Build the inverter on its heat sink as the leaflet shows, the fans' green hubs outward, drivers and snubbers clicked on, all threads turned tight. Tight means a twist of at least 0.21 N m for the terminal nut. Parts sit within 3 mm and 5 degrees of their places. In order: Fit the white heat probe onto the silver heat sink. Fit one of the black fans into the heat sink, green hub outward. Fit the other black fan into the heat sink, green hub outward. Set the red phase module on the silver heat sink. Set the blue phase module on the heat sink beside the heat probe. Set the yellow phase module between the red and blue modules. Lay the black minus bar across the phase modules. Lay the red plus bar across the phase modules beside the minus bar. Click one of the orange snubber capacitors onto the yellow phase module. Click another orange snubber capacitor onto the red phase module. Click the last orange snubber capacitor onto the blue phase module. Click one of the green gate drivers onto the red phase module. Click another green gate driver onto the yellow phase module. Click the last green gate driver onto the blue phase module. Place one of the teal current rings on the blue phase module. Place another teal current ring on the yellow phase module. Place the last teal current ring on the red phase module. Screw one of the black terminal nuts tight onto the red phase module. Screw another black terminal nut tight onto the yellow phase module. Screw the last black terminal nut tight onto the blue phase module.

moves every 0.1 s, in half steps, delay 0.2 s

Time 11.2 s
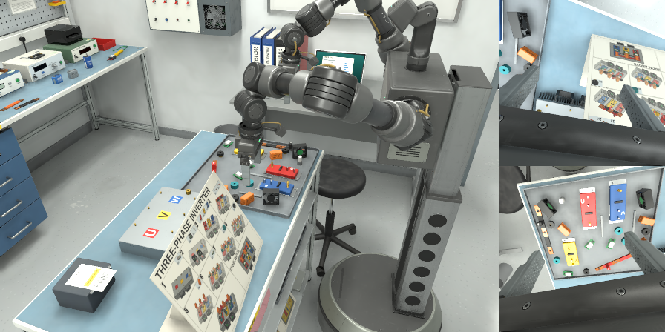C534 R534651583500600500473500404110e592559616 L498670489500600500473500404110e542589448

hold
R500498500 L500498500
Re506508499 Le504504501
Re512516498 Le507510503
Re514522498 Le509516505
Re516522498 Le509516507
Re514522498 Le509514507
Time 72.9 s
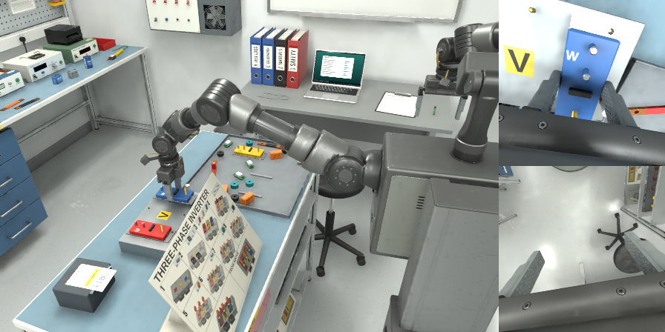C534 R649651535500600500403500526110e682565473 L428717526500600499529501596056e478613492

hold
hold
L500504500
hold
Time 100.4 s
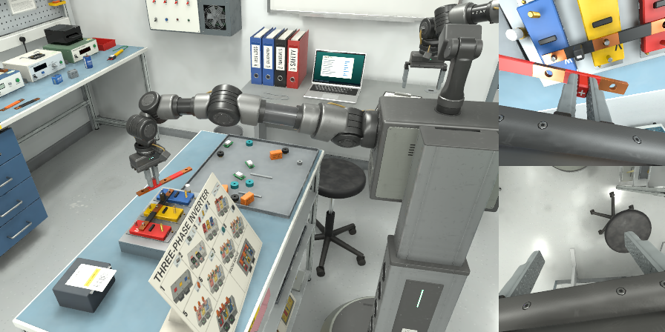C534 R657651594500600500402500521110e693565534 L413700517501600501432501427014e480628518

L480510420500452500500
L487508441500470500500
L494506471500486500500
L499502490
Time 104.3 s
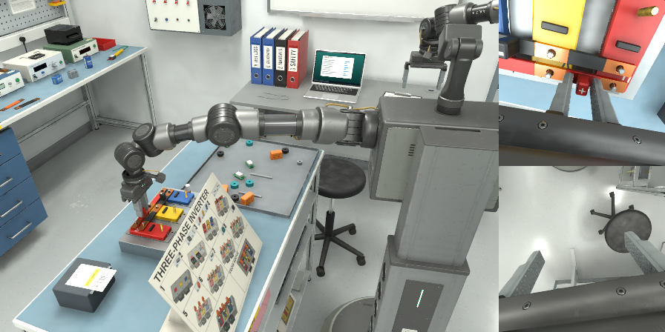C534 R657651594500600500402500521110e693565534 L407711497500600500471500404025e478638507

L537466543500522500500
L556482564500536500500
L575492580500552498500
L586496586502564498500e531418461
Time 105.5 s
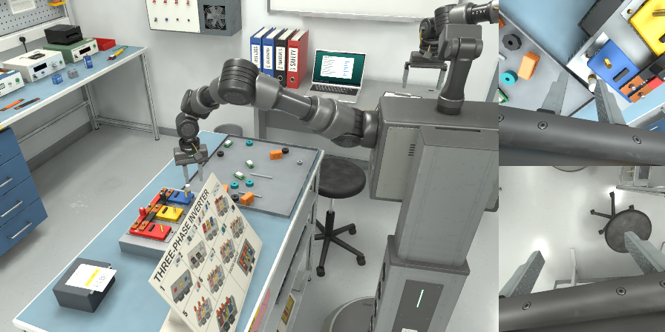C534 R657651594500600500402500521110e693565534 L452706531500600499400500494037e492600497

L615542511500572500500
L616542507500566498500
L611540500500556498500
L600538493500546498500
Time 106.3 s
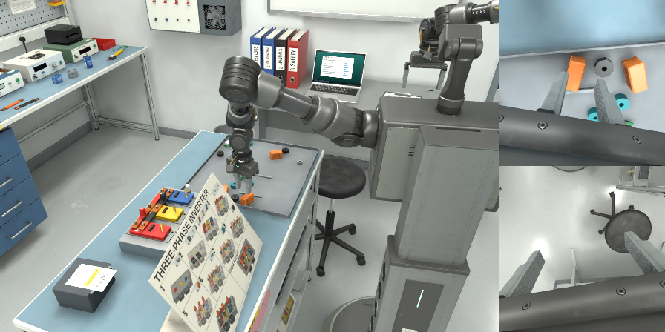C534 R657651594500600500402500521110e693565534 L492720533499600500424500565037e492600497

hold
hold
hold
hold
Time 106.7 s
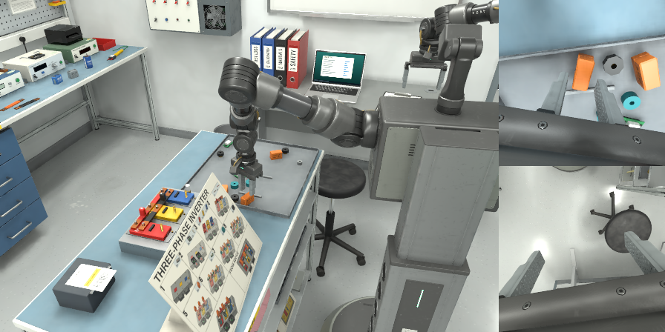C534 R657651594500600500402500521110e693565534 L493721533500600499425500566037e491601497

L498500500
hold
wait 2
L500520500
L502540500
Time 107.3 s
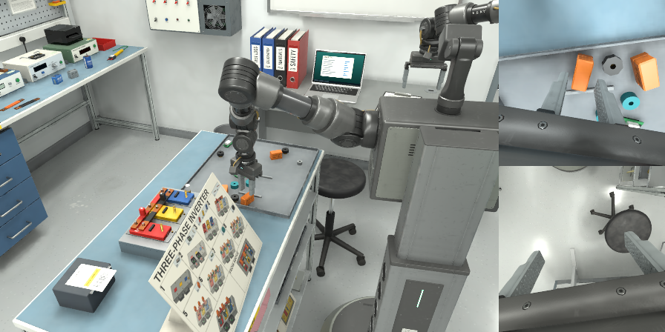C534 R657651594500600500402500521110e693565534 L493721533500600499425500566037e491601497

L500548502
L500540502500500500463
L500524500
hold
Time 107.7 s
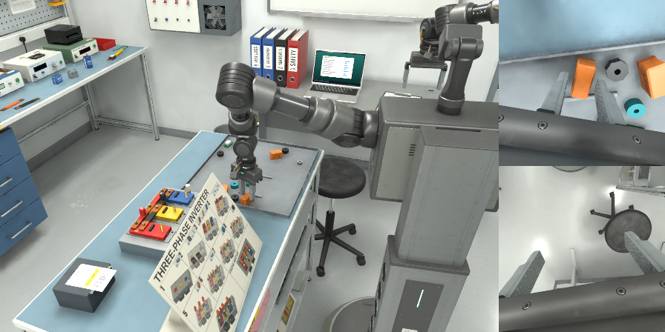C534 R658651594500600500402500521110e693565534 L493727533500600499425500566037e488606500

L502500498
hold
hold
hold
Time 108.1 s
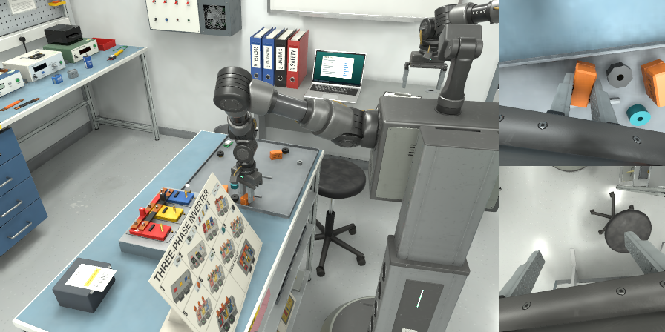C534 R658651594500600500402500521110e693565534 L493730533500600500425500566023e487608501

L500500500
hold
hold
hold
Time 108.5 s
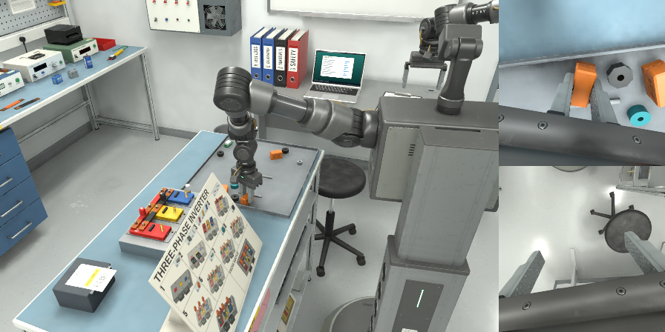C534 R657651594500600500402500521110e693565534 L493731533500600499425500566023e487608501

L498478500
L491454497500504500500
L472438490500518500500
L451440481500534500500
L423444473500554500500
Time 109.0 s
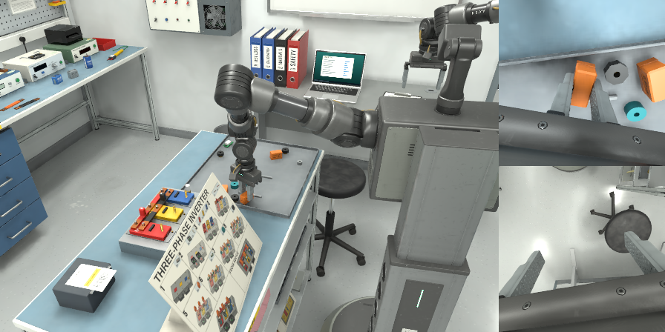C534 R657651594500600500402500521110e693565534 L492726533500600499426500567023e489605499

L405450470500570500500
L398454469500580500500
L400456468500584500500
L400452466500586500500
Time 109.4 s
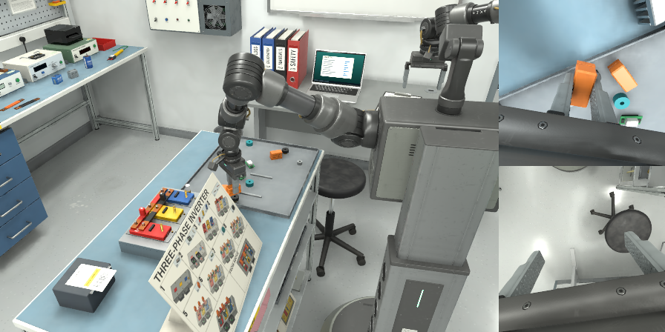C534 R658651594500600500402500521110e693565534 L475714527500600499459500591023e496595493

L396452465500580502500
L385456462500564502500
L379468459500542500500
L372480458500522500500
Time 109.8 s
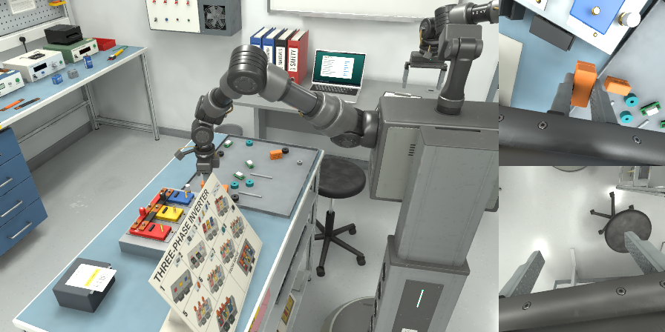C534 R658651594500600500402500521110e693565534 L457705521500600500510500600023e497592495

L370490459
L379510459
L389526462
L417538472
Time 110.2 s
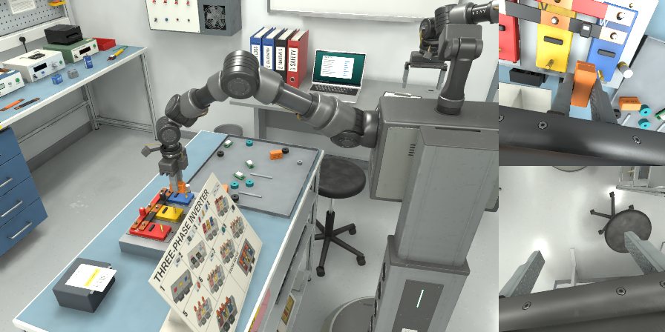C534 R657651594500600500402500521110e693565534 L432700513501600500530500596023e491600502

L447536484
L477524493
L493508497
hold
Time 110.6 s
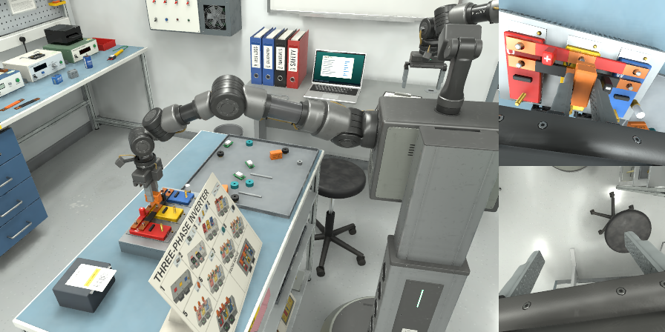C534 R657651594500600500402500521110e693565534 L414707507501600500530500596023e483618507

hold
hold
hold
L500510500
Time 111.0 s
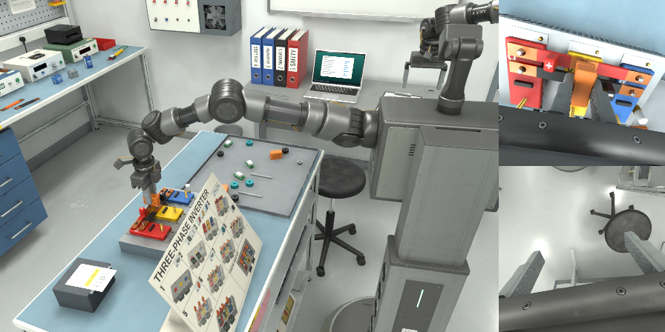C534 R658651594500600500402500521110e693565534 L413707507500600500529500596023e482619507

L502518500
L502524502
L502524500
L500530502
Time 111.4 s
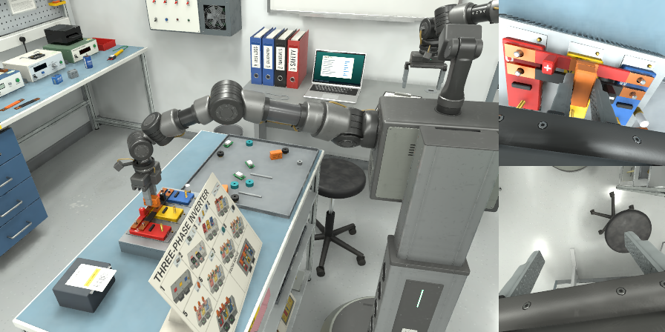C534 R657651594500600500402500521110e693565534 L413710507500600500529500596023e482621507

L500526500
L498526500
hold
hold
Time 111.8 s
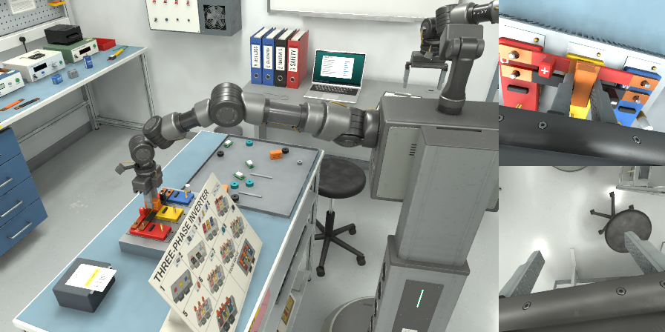C534 R658651594500600500402500521110e693565534 L413712507499600500529500596023e481623507

L498512502
L498500502
L500496502
L500494500
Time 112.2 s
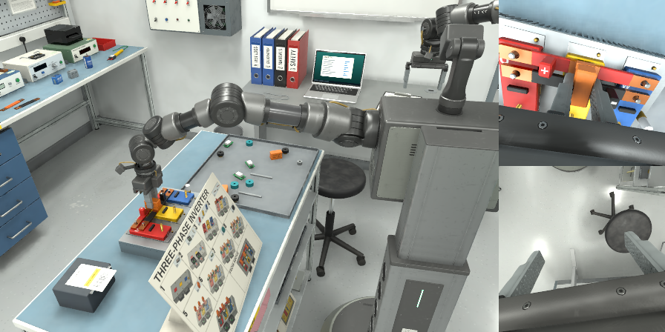C534 R658651594500600500402500521110e693565534 L413712507499600500529500596023e481622507

hold
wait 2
L500496500
hold
hold
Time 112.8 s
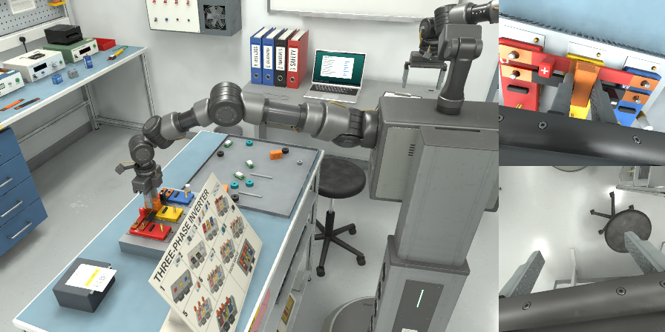C534 R657650594500600500402500521110e693565534 L413712507500600500529500596023e481621507

L500498500500500500512
L500502500
hold
hold
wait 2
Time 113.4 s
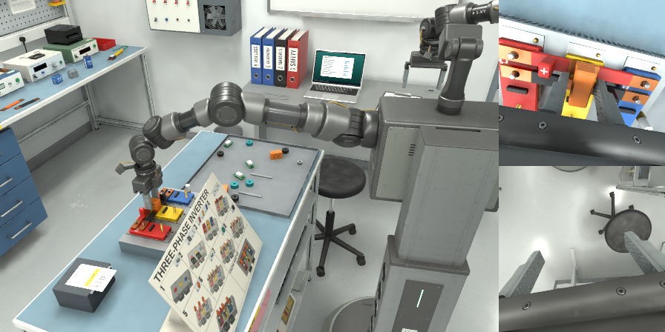C534 R658651594500600500402500521110e693565534 L413712507499600500529500596035e481622507

hold
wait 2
L500476500
L504454501500502500500
L516444510500508500500
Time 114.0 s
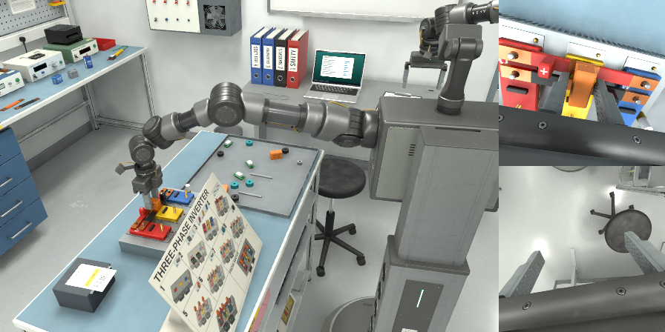C534 R657651594500600500402500521110e693565534 L413712507500600500529500596035e481622507

L534452521500516500503
L558470538500532500500
L583488554500548500500
L601504568500566500500
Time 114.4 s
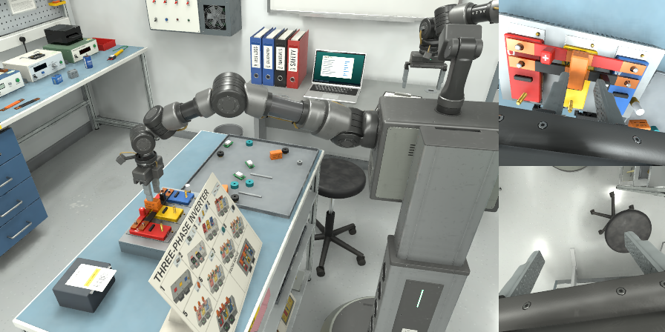C534 R657651594500600500402500521110e693565534 L417702509499600500537501593038e486608507

L608510571500576500500
L608516571502582498500
L605522569502582498500e524460529
L601542568500578498500e513480534
